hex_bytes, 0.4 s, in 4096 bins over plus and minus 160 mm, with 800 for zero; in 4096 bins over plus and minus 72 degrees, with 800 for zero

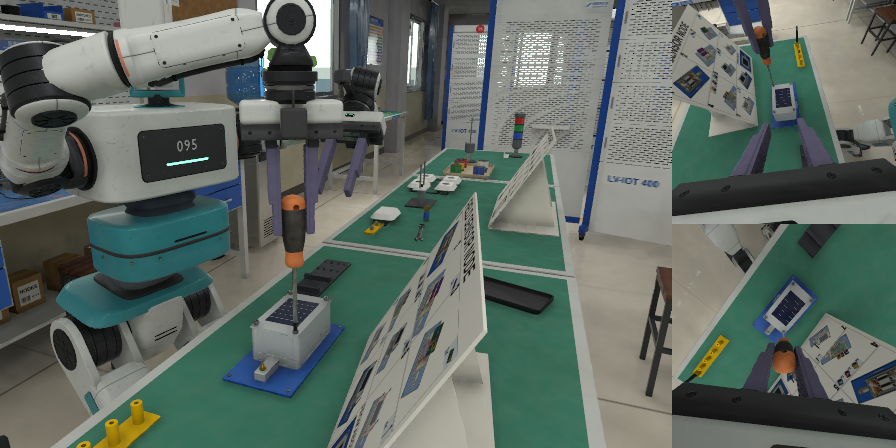R -57 197 644, 1 100 0, 98 0 18, 33. L -3 199 889, -24 71 -66, -94 0 34, 46. Base. Camera 427, 0 29 96, 100 -1 0

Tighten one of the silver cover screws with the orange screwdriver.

7F780482080A7FFC6DFF3800800800800800800A34800800800
